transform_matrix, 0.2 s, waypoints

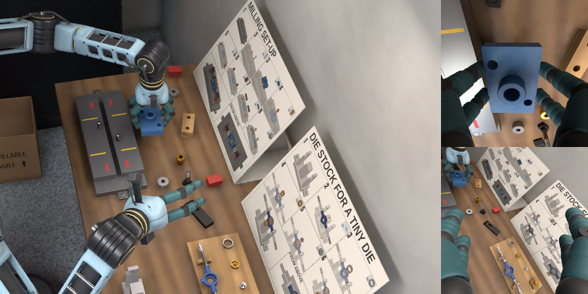R 465 -247 1198, 63 66 -40, 77 -50 39, 112, tips 19 -66 131, 19 66 131, -19 66 131, -19 -66 131. L 533 188 931, 0 0 -100, 99 -11 0, 52, tips 19 31 130, 19 -37 131, -19 -36 131, -19 31 131. Base. Camera 224 -1083 2387, 24 60 -76, 96 -28 8
right matrix: -0.060 0.774 0.630 0.465 0.558 -0.497 0.664 -0.247 0.828 0.391 -0.403 1.198; gripper: 0.112; thumb: 0.019 -0.066 0.131; index: 0.019 0.066 0.131; middle: -0.019 0.066 0.131; ring: -0.019 -0.066 0.131
left matrix: 0.108 0.994 0.004 0.533 0.994 -0.108 -0.001 0.188 -0.001 0.004 -1.000 0.931; gripper: 0.052; thumb: 0.019 0.031 0.130; index: 0.019 -0.037 0.131; middle: -0.019 -0.036 0.131; ring: -0.019 0.031 0.131
base: 0.000 0.000 0.000

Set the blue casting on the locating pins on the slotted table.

right matrix: -0.060 0.774 0.630 0.465 0.559 -0.497 0.664 -0.247 0.827 0.392 -0.403 1.198
left matrix: 0.056 0.998 0.003 0.487 0.998 -0.056 -0.001 0.188 -0.001 0.003 -1.000 0.954; gripper: 0.036; thumb: 0.019 0.012 0.125; index: 0.019 -0.003 0.121; middle: -0.019 -0.002 0.121; ring: -0.019 -0.001 0.120
